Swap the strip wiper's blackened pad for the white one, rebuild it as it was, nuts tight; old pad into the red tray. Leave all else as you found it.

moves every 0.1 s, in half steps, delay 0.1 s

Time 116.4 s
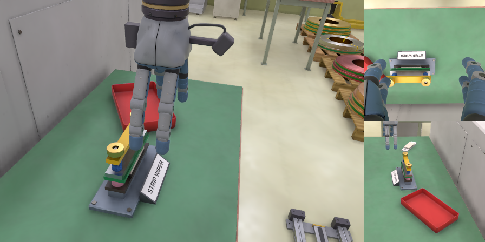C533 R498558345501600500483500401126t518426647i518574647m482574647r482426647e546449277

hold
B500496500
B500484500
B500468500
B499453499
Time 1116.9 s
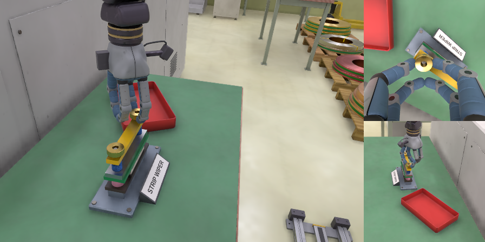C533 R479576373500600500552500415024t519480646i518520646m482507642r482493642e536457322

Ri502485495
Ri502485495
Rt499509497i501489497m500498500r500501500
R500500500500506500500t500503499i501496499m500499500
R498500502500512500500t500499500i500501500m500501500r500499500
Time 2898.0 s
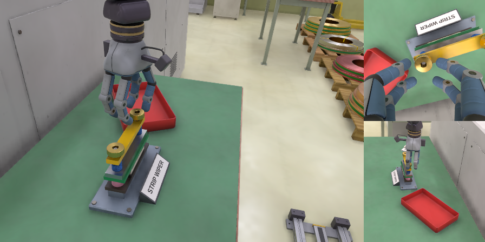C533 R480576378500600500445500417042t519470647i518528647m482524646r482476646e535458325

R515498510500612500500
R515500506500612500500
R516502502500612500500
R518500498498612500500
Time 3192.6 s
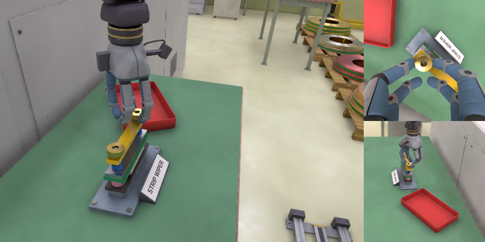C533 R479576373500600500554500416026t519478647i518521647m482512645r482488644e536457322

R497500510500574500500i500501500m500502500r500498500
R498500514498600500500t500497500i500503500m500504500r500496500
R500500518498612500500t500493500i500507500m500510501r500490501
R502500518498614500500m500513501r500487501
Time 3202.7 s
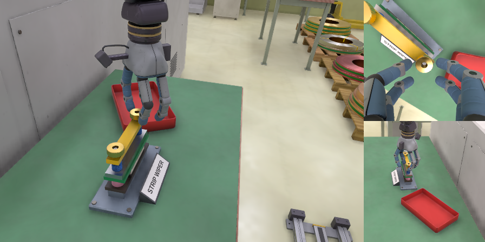C533 R487576377500600500463500593040t518472647i518528647m482528646r482472647e540456323

R502500496
R500500500500504500500
R500500500
Rt500502500i500498500m500499500r500502500
Rt500505500i500495500m500495500r500505500
Rm500492500
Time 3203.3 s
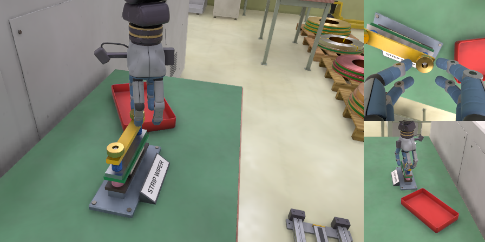C533 R488576377500600500475500597037t518474647i518526647m482527646r482474647e540455323

Rt500505500i500495500m500496500r500505500
Rt500505500i500495500m500495500r500505500
Rt500505500i500495500m500496500r500505500
Rt500502499i500497499m500497499r500503499
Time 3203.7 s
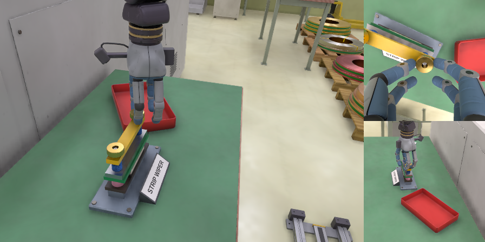C533 R488576377500600500475500597027t518479647i518522647m482520646r482480647e540455323

Rt500505498i500491497m500492497r500508497
Rt500509496i500484494m500487495r500513495
Rt500510496i500483494m500487495r500513495
Rt500511496i500482494m500490496r500510496
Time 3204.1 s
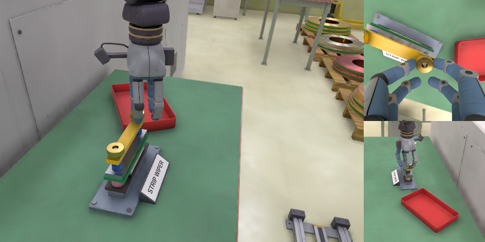C533 R488576377500600500475500597025t518480646i518521646m482509642r482491642e540455323

R500498502500490500500m500494498r500505498
R500498504500478500500
R499498506500458500500t500511497m500497500
R495498509500440500500
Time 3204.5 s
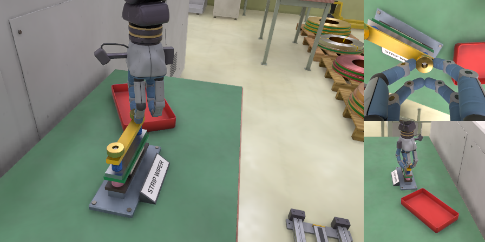C533 R487576377500600500461500592024t519480646i518521646m482506642r482493642e540456324

R493500511500418500500
R491500511502402500500
R487500510502394500500t500510497i500486496m500501500r500500501
R485500506502394500500t499509497i500488496m500502501r500499501
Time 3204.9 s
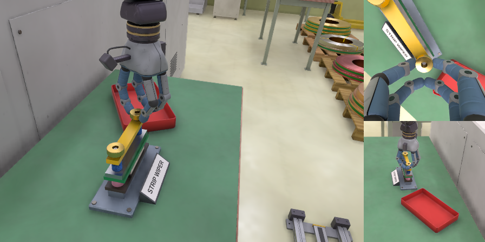C533 R485576379500600500414500551023t519481647i518520646m482506642r482493642e538457325

R485500508500394500500t499507497i500490497m500503501r500498501
R484500504500394500500t499506498i501492498m500504502r500497502
R484500502500394502500i501493498m500504501r500496501
R484498500502394502500i501493498r500497501
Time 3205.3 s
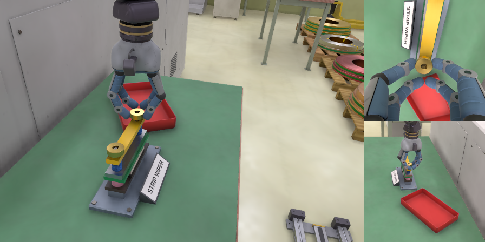C533 R482576380500600500402500480025t519479647i518520646m482510644r482490644e537458326

R485500494502394500500t499508498i501491498m500500499r500499500
R487500489502392500500t499508497i501490497
R488500487500392500500t499511496i501487495m500496498r500504498
R490500485500394500500i501487495m500496499
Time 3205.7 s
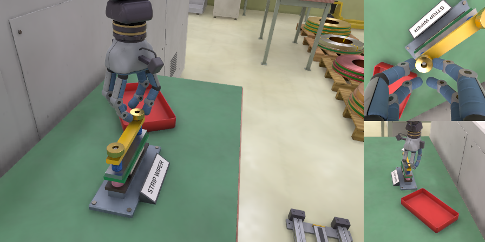C533 R480576378500600500442500419024t519480647i518520646m482510643r482489644e535458325

R490498487500394502500i501487495m500496499r500505498
R494498485500394502500i501486495
R500500482500394500500i501487496
R498500484502396500500i502488496r500501500
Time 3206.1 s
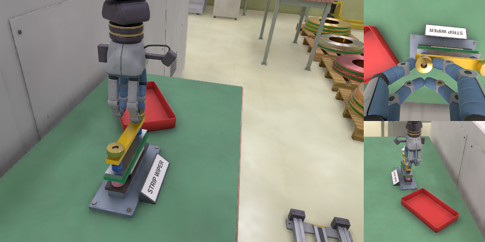C533 R479576375500600500512500401024t519480647i518520646m482507642r482493642e535458324

R502500486502412500500t500510496i502489496m500500501r500499500
R505500489500432502500t500510497i502489497
R505500493500460500500t500509497i502489497m500501501
Ri502489497
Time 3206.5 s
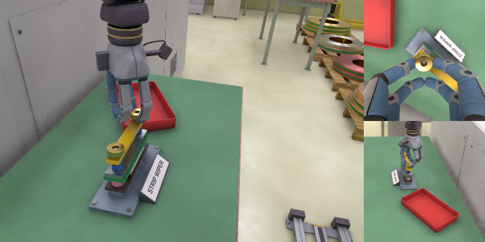C533 R480576373500600500557500418024t519480647i518520646m482508643r482492642e536457322

Rt499509497i502489497r500499501
Ri502490497
R500500500t499507498i502493498
R500500500500506500500t500502499i501497499r500500499
R498500502500514500500t501500500i500501500
R498500504498528500500t500499500m500501500
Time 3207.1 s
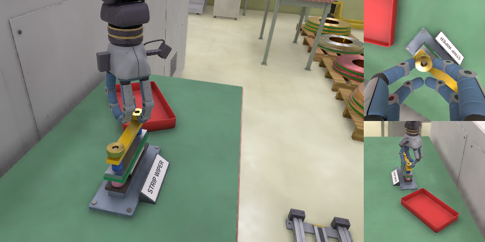C533 R480576373500600500556500417025t519479647i518520646m482508643r482491643e536457322

R497500506498546500500i500501500m500502500r500499500
R497500510500574500500t500499500i500501500r500498500
R498500514500598500500t500497500i500503500m500504501r500496501
R500500518500612500500t500493500i500507500m500511502r500489503
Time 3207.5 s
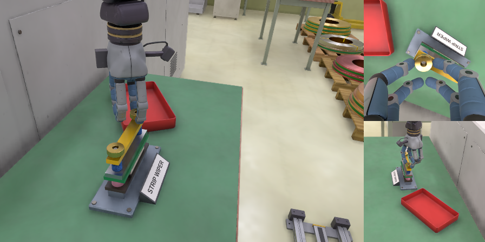C533 R479576375500600500519500402029t519477647i518522647m482510643r482490642e535458323

R502500518498616500500m500515502r500486503
R506500515498616500500t500497499i500504500m500514502r500486503
R510502515498616500500m500510502
R514502513500616498500r500494501
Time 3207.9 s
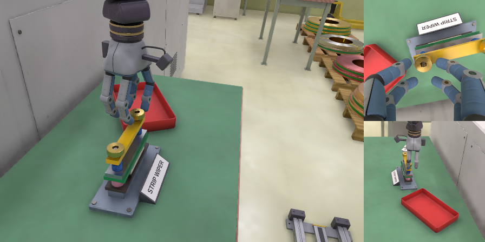C533 R480576378500600500443500418041t519471647i518528647m482524646r482476645e536458325

R515500510500616498500r500497501
R515500506500616500500
R517500504498616500500m500501500
R518500500498616500500
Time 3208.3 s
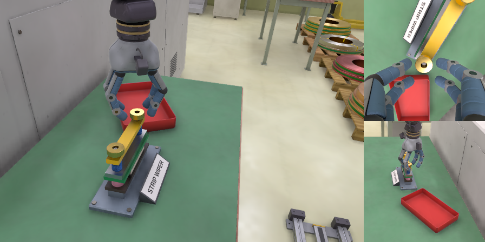C533 R483576380500600500401500486040t519472646i518528647m482527647r482472647e537458326

R518500496500616500500
R515500492500616500500
R513500490498616500500
R511500489498616500500
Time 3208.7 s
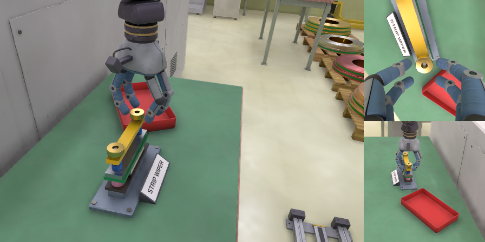C533 R486576379500600500422500562040t519472646i518528647m482528647r482472647e539456325

R508500485500616500500
R506500483500616498500
R504500481498616500500
R500502482498616500500
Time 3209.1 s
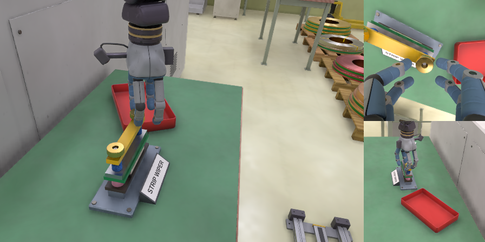C533 R488576376500600500491500600040t519472646i518528647m482528647r482472647e540455323

R496500482498616500500
R490500485500616500500
R488500487500616500500
R487500489498616500500
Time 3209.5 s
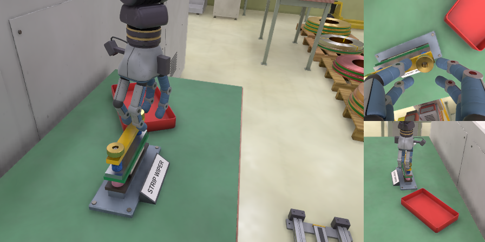C533 R487576373500600501566500575040t519472646i518528647m482528647r482472647e540455321

R485500492498616500500
R483500496498616498500
R482500498498616498500
R482500502500616500500
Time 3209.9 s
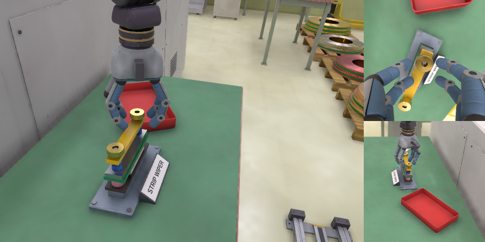C533 R484576371500600500599500514040t519472646i518528647m482528647r482472647e539455321

R484500504500608500500
R490500503500570500500
R496500502500530500500
R500500500
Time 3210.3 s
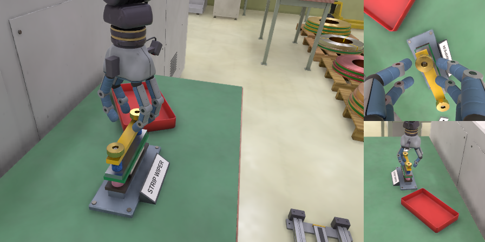C533 R481576372500600500584500445040t519472646i518528647m482528647r482472647e537456321

hold
Ri500498500m500498500r500502500
Rt499504501i500495500m500495500r500505500
Rt499508501
Rt500510500i500495500m500495500r500505500
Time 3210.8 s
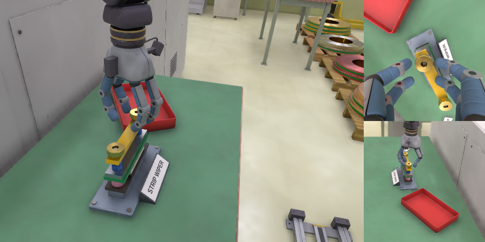C533 R481576372500600500583500445038t519472646i518526647m482526647r482474647e537456321

Rt500505500i500495500m500495500r500505500
Rt500501500i500495500m500495500r500505500
Rt500504499i500496499m500496499r500503499
Rt500509497i500491497m500491497r500508497
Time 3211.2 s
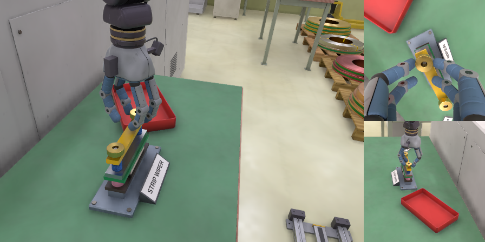C533 R481576372500600500583500445027t518478647i518522647m482520647r482480647e537456321

Rt500513495i500485494m500487494r500513494
Rt500513495i500484494m500487495r500513495
R500500500500498500500t500514495i500483494m500491496
R502500500500490500500m500496499
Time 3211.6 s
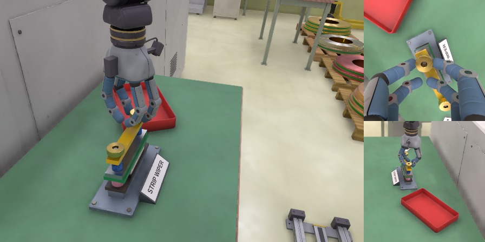C533 R481576372500600500583500445024t518480646i518520646m482507642r482492641e537456321

R504500498500480500500
R506498497500460500500t500513496i500484495r500502500
R510498497500438500500
R514500496500414500500t500511496i500486495m500500501r500500501
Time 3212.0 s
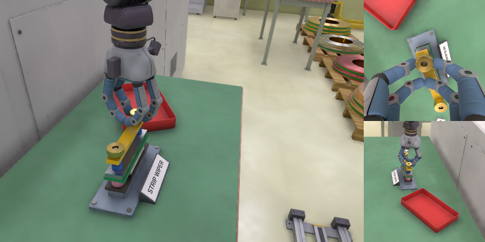C533 R481576372500600500591500458024t519481646i518520646m482507642r482493642e537456321

R516500498500394500500t499510497i500488496m500502501r500498501
R518500502502384500500t499508497i500490497m500504501r500496501
R519500504502380500500t499507498i500492498m500505502r500495502
R515500508502380500500t499505498i500494498m500507502r500493502
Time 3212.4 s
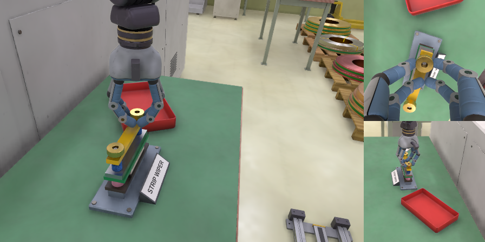C533 R485576372500600500594500534025t519480647i518521646m482509643r482491643e539455321

R513500511500382500500t499507498i500492498m500503501r500497501
R510498515500382500500t500507498i500490497m500499500r500501500
R508500517500382500500t500510497i500486496m500495498r500505498
R504500518502380500500
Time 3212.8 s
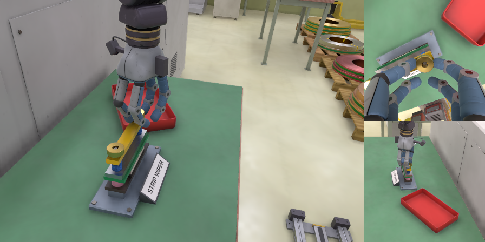C533 R487576374500600500538500592025t519481647i518521647m482512644r482487644e540455322

R500500518502380502500t499509497i500488496r500502499
R498500516500382500500m500499500
R496500517500382500500t499507498i501490497m500502501r500498501
R492500515502380500500t499506498i501491498m500504502r500497502
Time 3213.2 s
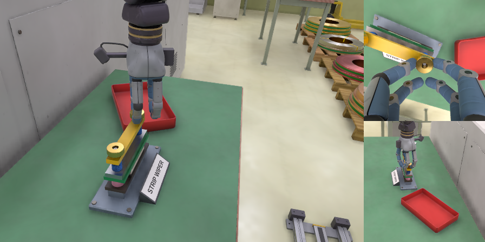C533 R487576377500600500458500591024t519481647i518521646m482509643r482491643e539456324

R492498515502380500500i501493498m500504502r500496502
R485500510502382500500t499504499i501494499m500505502r500495502
R483500508502382500500i501494498
R480500504500382500500i501495498
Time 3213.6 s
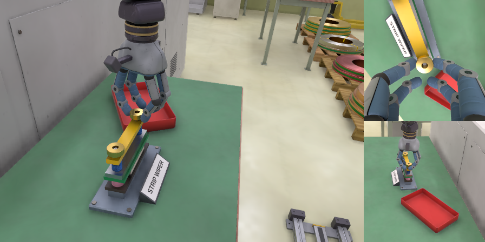C533 R485576380500600500405500531025t519480647i518521647m482513645r482486645e538457325

R482500500500380500500i501495498m500502500r500498500
R481500496500380502500i501495499m500501500r500499500
R483500490502382502500t500506498i501495499
R485500490502382500500i501494499m500499500r500501500
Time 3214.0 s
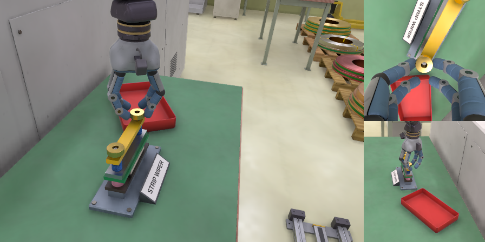C533 R481576379500600500413500450025t519479647i518521646m482516645r482484645e536458326

R486500485502382500500t500508497i501493498m500498499r500503499
R490500483500382500500i501492498m500496499r500504499
R492498483500382502500t499509497i501491497
R498500480500382500500i501491497m500497499r500503499
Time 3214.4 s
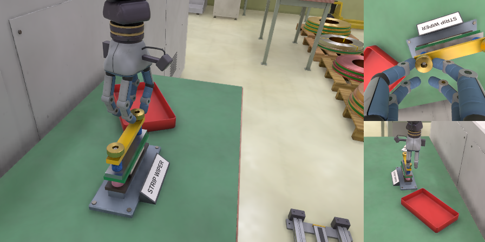C533 R479576377500600500478500403025t519480647i518521647m482513645r482487645e535458324

R500498482502386502500i502491497
R504500483502404500500i502492498m500500499r500500499
R505500487500428500500t499508497i502493498m500501500r500499500
R501500492500460500500i502493498
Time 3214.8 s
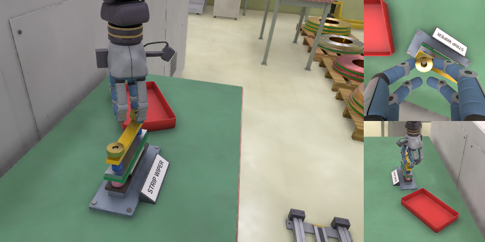C533 R479576374500600501548501412025t519480647i518521646m482511644r482489644e536457322

Ri502492497m500500501
R502500500500498500500t500510496i502489496m500497499r500503499
Rt500511496i502488496m500495498r500504498
R500500500t500512496i502488496
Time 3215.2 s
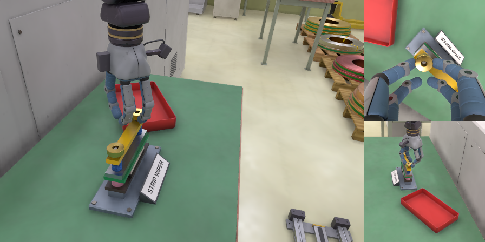C533 R480576373500600500558500419024t519480647i518520646m482511644r482489644e536457322

Rt500509497i501491497m500498499r500502499
R500500500500506500500t500503499i500497499m500501501r500499501
R500500500500514500500t500499500i500501500m500503501r500497501
R498500502500528500500m500504501
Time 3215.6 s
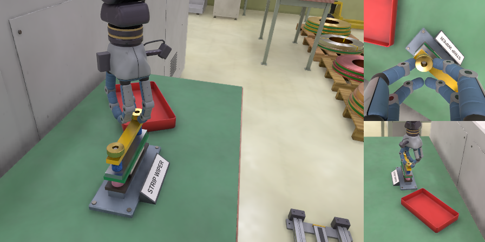C533 R479576373500600500556500417025t519479647i518521646m482508643r482491643e536457322

R497500506500544500500t500499500i500501500r500497501
R497500510498572500500i500501500m500503501r500497501
R498500514498596500500t500497500i500503500m500504501r500496501
R500500516498610500500t500494499i500507500m500511501r500490501
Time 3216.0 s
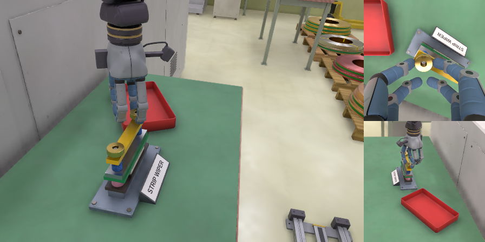C533 R479576375500600500520500402029t519477647i518522646m482512644r482487644e535458323

R502500518500612498500t500493499m500513502r500488502
R506500517500612498500t500497500i500504500m500512502r500489502
R508500515498612500500r500492502
R512500513498614500500m500504501
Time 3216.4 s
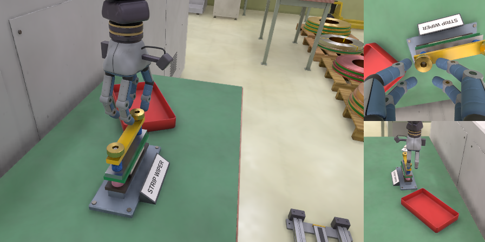C533 R480576378500600500445500416041t519471647i518528646m482525646r482476646e535458325

R513500511500614500500
R515500506500612500500
R517500504500612500500m500501500r500499500
R518502500498612500500
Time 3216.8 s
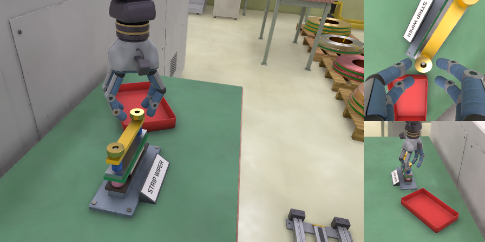C533 R482576380500600500402500480040t519472647i518528646m482527646r482473647e537458326

R518500498498612500500
R515500494498612500500
R515500492500612498500
R513500488500612498500
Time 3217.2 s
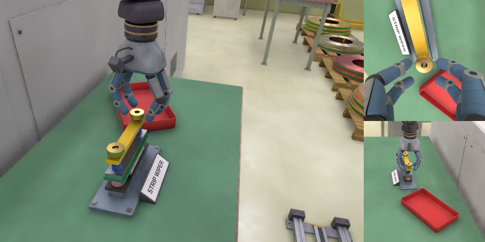C533 R486576379500600500417500556040t519472647i518528646m482528646r482472647e539457325

R509500489500606500500
R505500491498570500500
hold
R500500500500504500500
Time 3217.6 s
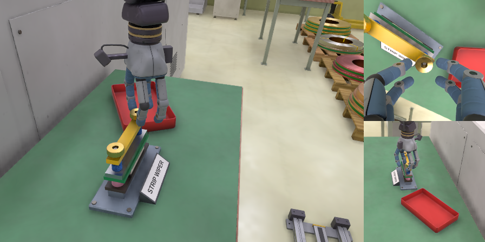C533 R487576377500600500463500593040t519472647i518528646m482528646r482472647e540456324

hold
hold
Rt500503500i500499500m500499500r500502500
Rt500506500i500495500m500495500r500505500
Ri500492500m500492500
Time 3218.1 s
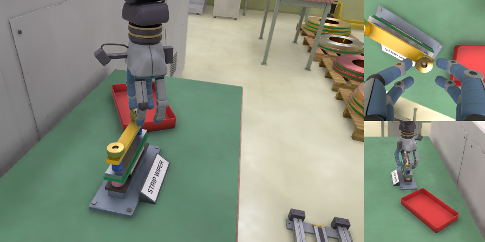C533 R487576378500600500463500593037t519474647i518527646m482527646r482474647e540456324

Rt500506500i500496500m500495500r500505500
Rt500505500i500496500m500495500r500505500
Ri500496500m500496500r500505500
Rt500504499i500495499m500495499r500505499
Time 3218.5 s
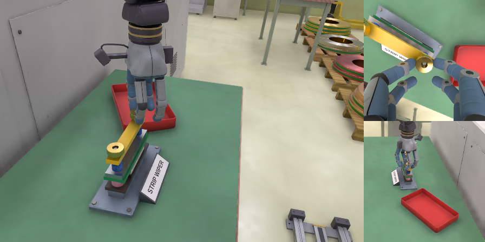C533 R487576377500600500463500593027t519479647i518522647m482520646r482480647e540456324

R500500500t500507497i500490497m500491497r500508497
R500500500500498500500t500509496i500488496m500490496r500509496
R500500502500490500500t500511497i500486496m500490497r500510497
R498500502500480500500t500511497i500486496
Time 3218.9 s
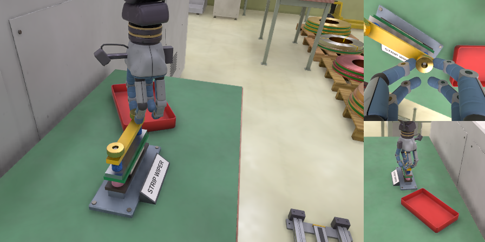C533 R487576378500600500460500592025t519480647i518521646m482510643r482489643e540456324

R497500506500460500500
R495500509500438500500t499510497m500499500r500501500
R491500511502414500500t499507497i500490497m500503501r500497501
R487500510502396500500t499504498i500495498m500507502r500492502
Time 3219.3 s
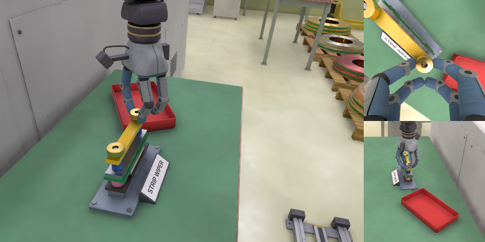C533 R486576379500600500428500569024t519480647i518521647m482508643r482492643e539457325

R485500508500386500500
R485498508500384502500i500495499m500505502
R482498502500384502500t500507498i500492498m500500501r500501500
R482498498502384500500m500499500r500502500
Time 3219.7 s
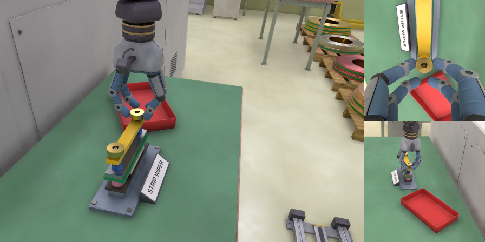C533 R483576380500600500400500496025t519479647i518521646m482514645r482485645e537458326

R481500496502384500500t500509497i500490497m500496498r500504499
R485500492502384500500t499508498i500493498m500499499r500501500
R485500490500384502500i500492498
R486500485500384500500t499509498i500491498m500499500r500501500
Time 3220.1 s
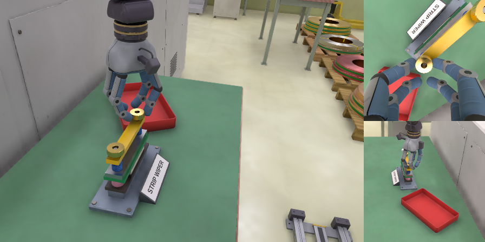C533 R480576379500600500427500432025t519480647i518520646m482511644r482488644e536458325

R490500485500384500500t499507498i500493498m500501500r500499500
R492500483502384502500i500493498m500500501r500500499
R500500482500384502500
R502500482500386502500t499506498i501494498m500502501r500498501
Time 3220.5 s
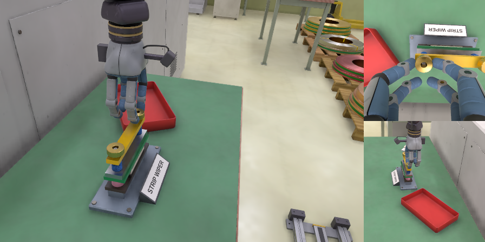C533 R479576376500600500509500400025t519479647i518520647m482512645r482488644e535458324

R502500486500404500500t500507498m500501500
R503500488502430500500t500506498i501495498m500502500r500497501
R503500492502462500500
R504500498500484500500
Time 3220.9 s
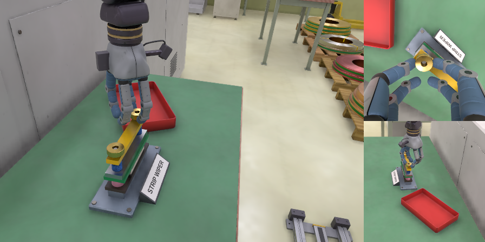C533 R480576373500600500557500418025t519479647i518520646m482514645r482485645e536457322

R500500500t499507498i501494499r500501500
Rt499510497i501491498m500496499r500504499
R500500500500502500500t500506498i500494498m500498499r500502499
R500500500500508500500t500502499i500498499m500499500r500499500
